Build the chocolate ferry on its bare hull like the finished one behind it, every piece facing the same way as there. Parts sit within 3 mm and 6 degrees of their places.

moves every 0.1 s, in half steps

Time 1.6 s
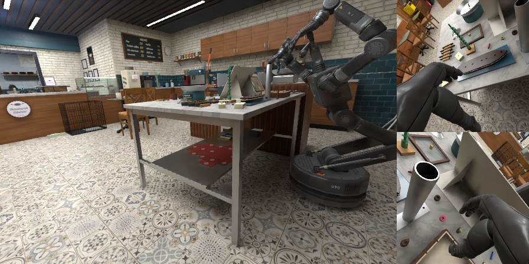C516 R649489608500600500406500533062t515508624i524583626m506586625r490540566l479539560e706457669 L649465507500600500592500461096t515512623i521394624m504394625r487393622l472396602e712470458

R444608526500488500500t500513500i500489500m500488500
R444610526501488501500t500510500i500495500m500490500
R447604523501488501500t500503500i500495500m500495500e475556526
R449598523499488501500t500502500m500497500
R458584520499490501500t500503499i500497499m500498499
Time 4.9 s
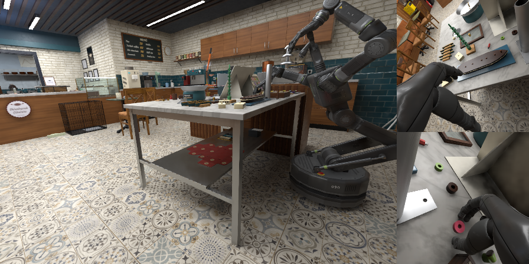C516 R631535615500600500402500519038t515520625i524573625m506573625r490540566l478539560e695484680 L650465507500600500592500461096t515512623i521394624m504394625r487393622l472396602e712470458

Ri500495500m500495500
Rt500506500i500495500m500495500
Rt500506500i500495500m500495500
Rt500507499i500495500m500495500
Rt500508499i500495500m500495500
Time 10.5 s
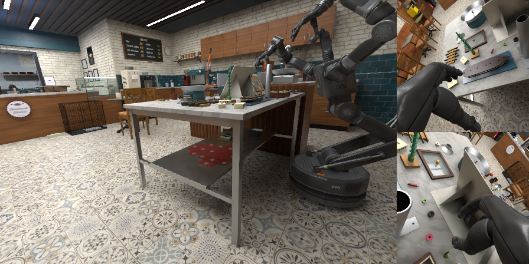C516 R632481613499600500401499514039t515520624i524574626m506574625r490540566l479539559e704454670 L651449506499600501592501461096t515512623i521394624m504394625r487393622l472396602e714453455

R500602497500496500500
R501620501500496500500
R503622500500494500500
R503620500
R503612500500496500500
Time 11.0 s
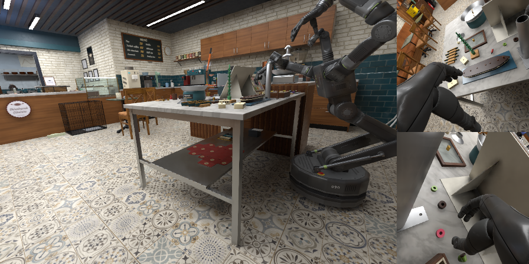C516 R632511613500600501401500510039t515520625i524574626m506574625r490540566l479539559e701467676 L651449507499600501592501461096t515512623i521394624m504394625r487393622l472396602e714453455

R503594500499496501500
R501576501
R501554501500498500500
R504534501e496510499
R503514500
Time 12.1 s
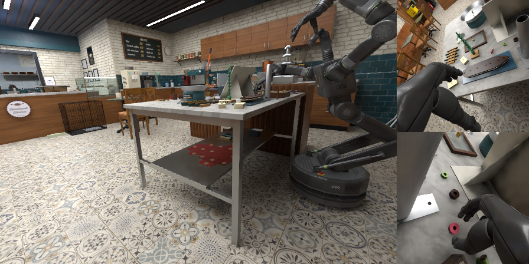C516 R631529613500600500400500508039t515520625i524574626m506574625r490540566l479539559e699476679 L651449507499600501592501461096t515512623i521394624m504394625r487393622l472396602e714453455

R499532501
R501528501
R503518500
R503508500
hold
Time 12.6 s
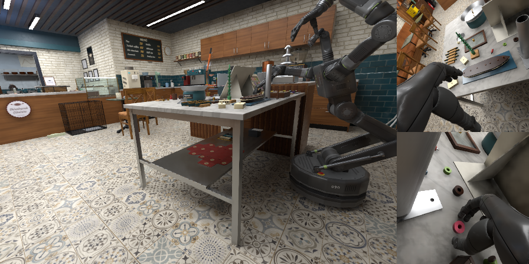C516 R631535613500600499400500508039t515520624i524574626m506574625r490540566l479539559e699480679 L651449507499600501592501461096t515512623i521394624m504394625r487393622l472396602e714453455

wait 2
Rt500506500i500494500m500495500
hold
Ri500494500m500495500
Rt501506500i500494500m500495500
Rt501506500i500494500m500495500
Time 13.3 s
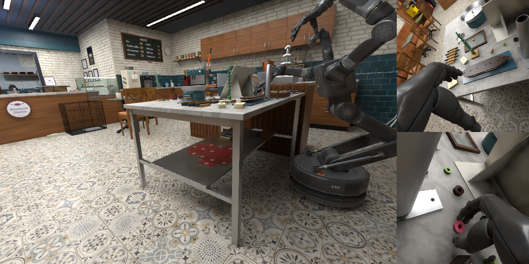C516 R631535613500600499400500508029t514523625i524567626m506568625r490540566l479539559e699480679 L651449507499600501592501461096t515512623i521394624m504394625r487393622l472396602e714453455

Rt501506500i500494500m500495500
Rt500508500i500494500m500495500
Rt500508499i500494500m500495500
Rt500504499i500498499m500495500
Rt501506499i500497499m500499500
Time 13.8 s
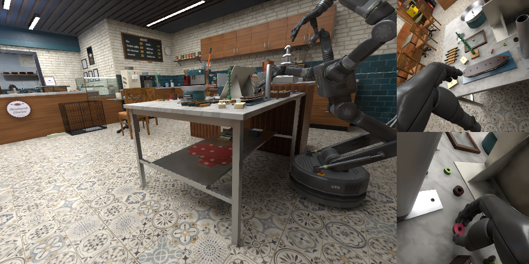C516 R631534613500600499400500508020t514526625i524560626m506561626r490540566l479539559e699480679 L651449506499600501592501461096t515512623i521394624m504394625r487393622l472396602e714453455

Rt501511498i499496499m500498499r500500499
Rt501516497i499494499m500497498r500500497l500501498
Rt502518495i499493497m500495497l501500497
Ri499493497r500500497l501501497
Ri498492498m499493498r500500497l501501498
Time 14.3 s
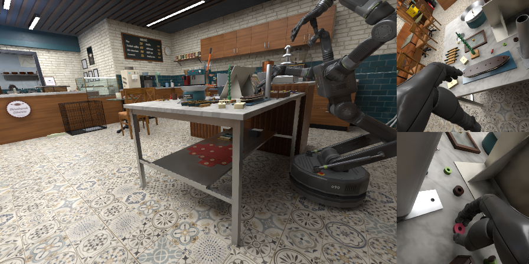C516 R631534613500600499400500508017t514528625i525559625m507561625r490540563l479539556e699480679 L651449507499600501592501461096t515512623i521394624m504394625r487393622l472396602e714453455

Rt502516496i498492498m499493498r500500497l501501498
Rr500500497l500500498
R503502503
Rr500501497l500500498
R503500503
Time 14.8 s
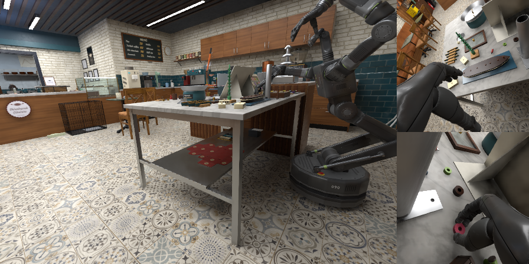C516 R631534613500600499400500508017t514528625i524559626m506561626r490541558l479540553e699480679 L651449506499600501592501461096t515512623i521394624m504394625r487393622l472396602e714453455

R503492503
R503480503m500493497r499501498l500501499
R501464501
R503450500
R503440500r500502499l500501499
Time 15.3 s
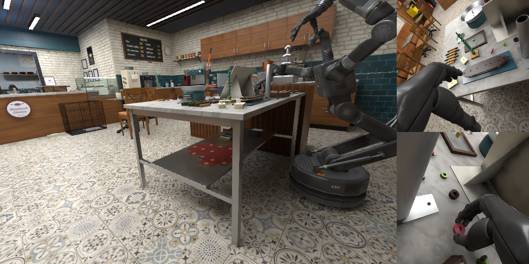C516 R631528613500600499400500508017t514528625i524559626m506561626r490542556l478541552e699477679 L651449507499600501592501461096t515512623i521394624m504394625r487393622l472396602e714453455

R503434500
R501444501
R503460500
R503480500
hold
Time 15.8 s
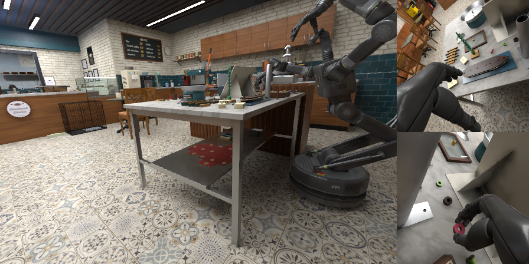C516 R631518613500600499400500508017t514528625i524559626m506561626r490543556l478542551e700472678 L651449507499600501592501461096t515512623i521394624m504394625r487393622l472396602e714453455

R501496501
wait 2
R503494500 L504494501
R503486500e501488496 L506486500e497492497
R504472501501500501500e507478493 L507474498e498480493
R506460500e510468490 L510462498e503466491
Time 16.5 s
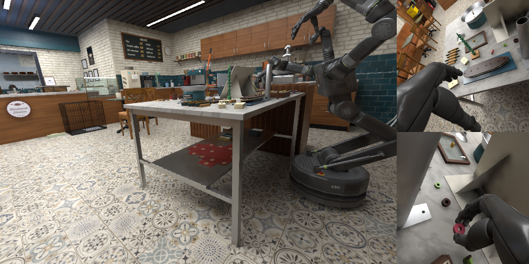C516 R631514613499600500400499508017t514528625i524559626m506561626r490543556l478542551e701469677 L652446506499600501592501461096t515512623i521394624m504394625r487393622l472396602e714451455

R506452500e511462489 L508454500500500503500e507454493
R503446500e513456487 L506448500e507446496
R501446501e513454487 L501446501e507442496
R501450501e513454487 L501448501e507442496
R501450501e514452488 L503448503e507442496
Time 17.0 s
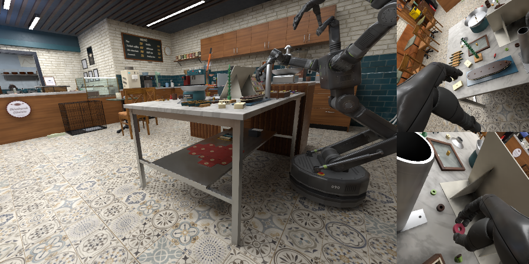C516 R632501613499600500400499508017t514528625i524559626m506561626r490543556l478542551e705458675 L652433506498600501592502461096t515512623i521394624m504394625r487393622l472396602e716438454

R501452501e514452488 L504450501e508444494
R503452500e514452488 L501452501e508446494
R503454500e511452489 L501452501e507446496
R501454501e511454489 L501454501e507448496
R503456503e510456490 L501454501e507448496
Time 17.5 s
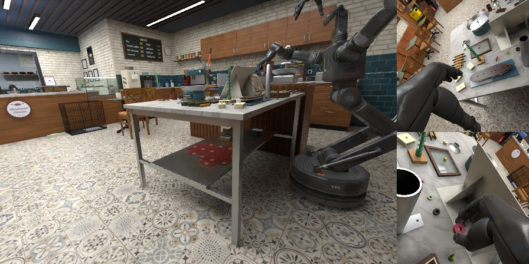C516 R632489613500600500400500508017t514528625i524559626m506561626r490543556l478542551e708446672 L652422506498600501592502461096t515512623i521394624m504394625r487393622l472396602e718424453

R501454504e510454490 L500454503e506448497
R501454501e510454490 L500454503e506448497
R501456501e508456489 L503454503e506450497
R501456501e507458490 L501454501e504450499
R500458503e507458490 L500456503500500500500e503452497
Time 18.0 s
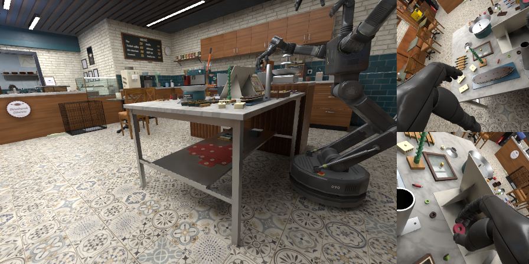C516 R632478613500600500400500508017t514528625i524559626m506561626r490543556l478542551e711435670 L652411506498600501592502461096t515512623i521394624m504394625r487393622l472396602e720411453

R500454503e507456490 L500454503e501450499
R501456501e506456491 L501454504e501452499
R501458501e506458491 L500456503500500500500e501452499
R501458501e504458493 L500456503e501452499
R500456503e504458493 L500456503e500452497
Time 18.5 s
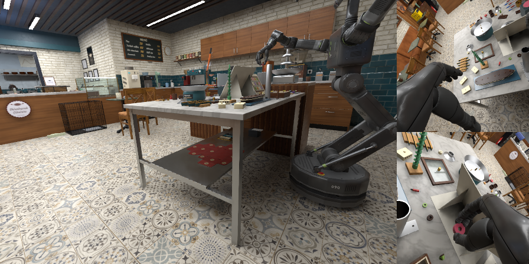C516 R631468613499600500400499508017t514528625i524559626m506561626r490543556l478542551e712424668 L652400506499600501592502461096t515512623i521394624m504394625r487393622l472396602e720398452

R500456503e504456493 L500454503e499452499
R500460503e503458494 L500458503e497456497
R501468501e501464496 L500466503e497462494
R501478501e500476497 L500476503500500500500e496474496
R501488501 L500488503e496486499
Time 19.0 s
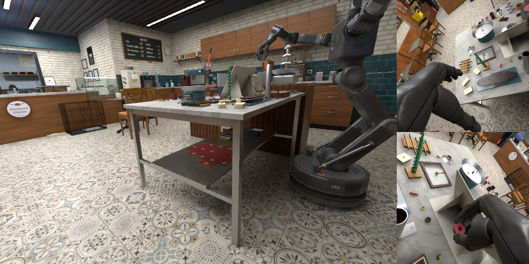C516 R631460613499600500400499508017t514528625i524559626m506561626r490543556l478542551e713415667 L651392506499600500592501461096t515512623i521394624m504394625r487393622l472396602e720388451

Le496498501
hold
hold
Rt503515496i498492497
R503496503499500499500
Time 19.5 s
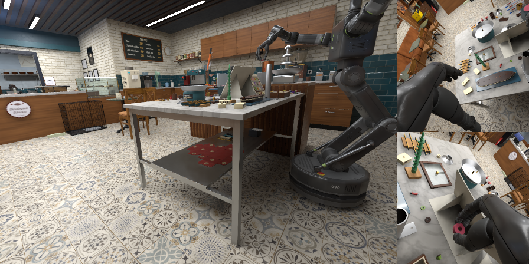C516 R631460613500600500400500508017t515528625i524559626m506561625r490543556l478542551e713415667 L651392506499600500592501461096t515512623i521394624m504394625r487393622l472396602e720388451

B500500499
Rt502515497 B500500494
R501498501t502512498i499493498m500494498 B499501486
B498502475
B498503466
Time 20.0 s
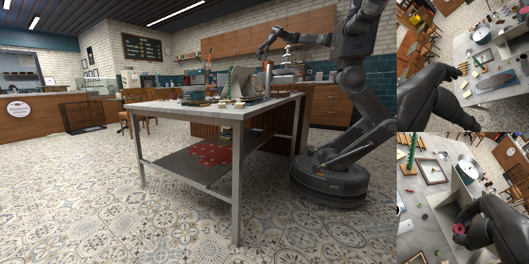C516 R634460619500600500401500513018t515527626i524559626m507560626r490543556l478542551e717415668 L648392512499600501590501457096t515512623i521394624m504394625r487393622l472396602e715388453

Rt501513497m499495497 B497504457
B497504450
B496505442
B496505436
B496506429
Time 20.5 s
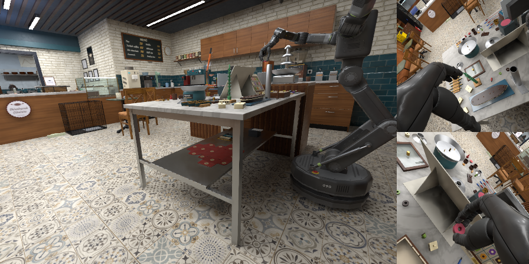C516 R647460641500600499406500533017t515527626i524558626m506560625r490543556l478542551e738415672 L640392532499600501579501439096t515512623i521394624m504394625r487393622l472396602e695388460

B496506425
B495507420
B495507419
B495507416
B495507415
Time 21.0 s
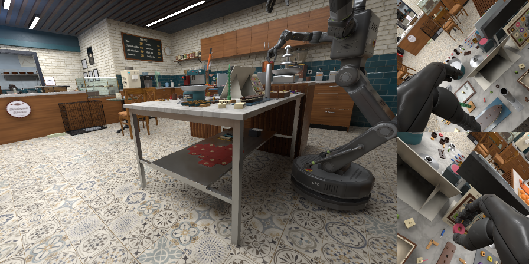C516 R674460666500600499420500559017t515527626i524558626m506560625r490543556l478542551e769415670 L635392565499600501558501419096t515512623i521394624m504394625r487393622l472396602e667388480

B495507416
B495507418
B496507420
B496507423
B496506429
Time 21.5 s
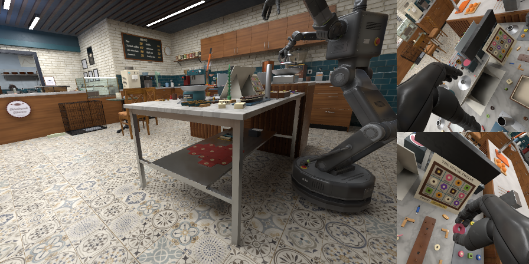C516 R707460683500600499440500580017t515527626i524558626m506560625r490543556l478542551e799415659 L640392598500600501532501405096t515512623i521394624m504394625r487393622l472396602e645388507

B496505435
B496505442
B497504449
B497503456
Rt500513497m500496499 B498503465
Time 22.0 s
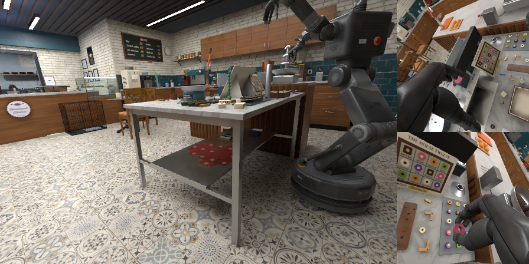C516 R731460689500600500457500590017t515527626i524558626m506560625r490543556l478542551e817415646 L649392618500600501513501401096t515512623i521394624m504394625r487393622l472396602e636388529

B498502474
B499501484
B499501492
hold
hold
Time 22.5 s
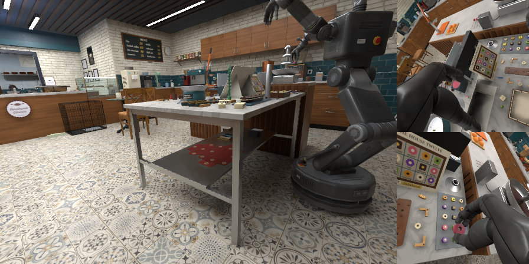C516 R736460689500600500461500592017t513527625i524558626m506561625r490543556l478542551e822415642 L651392622500600501509501400096t515512623i521394624m504394625r487393622l472396602e634388535

Rt503513497m500495498
hold
hold
hold
Li501500500r500507501l500501501
Li502500500m501500500r500533498l502518507
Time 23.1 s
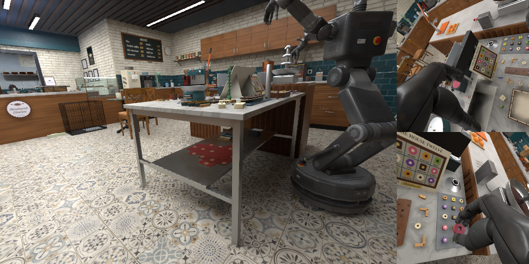C516 R736460689500600500461500592017t514527625i524558626m506561625r490543556l478542551e821415642 L651392621500600501509501400096t515512623i521394624m504394625r487395622l472396602e634388535

Lm502500500r502561474l505549500
Li502500500r502554453l507562474
Lr504529453l505542454
Lr502506473l503514460
Lr500501491l500500481
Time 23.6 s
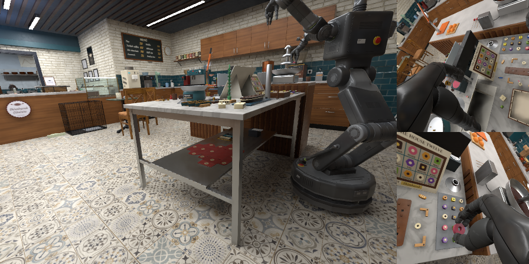C516 R736460689500600500461500592017t514527625i524558626m506561625r490543556l478542551e821415642 L651392621500600501509501400096t515512623i524395624m506394625r490460572l478462566e634388535

Lr500500495l501499494
L501498499
L499502499
L490508499499502499500
L479518499499504496500e487520499
